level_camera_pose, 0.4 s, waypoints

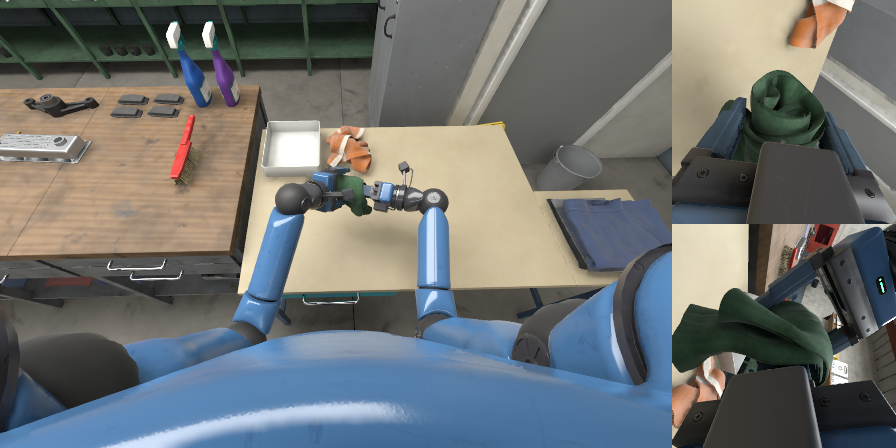R 41 609 448, -93 18 33, -30 -87 -38, 8. L 19 613 460, 50 60 62, 9 -75 65, 82. Base. Camera 1596, 0 88 48, 100 0 0
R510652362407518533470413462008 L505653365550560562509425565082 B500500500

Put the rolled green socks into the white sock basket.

R510652362407517533470412462005 L504655366550560562509425565062
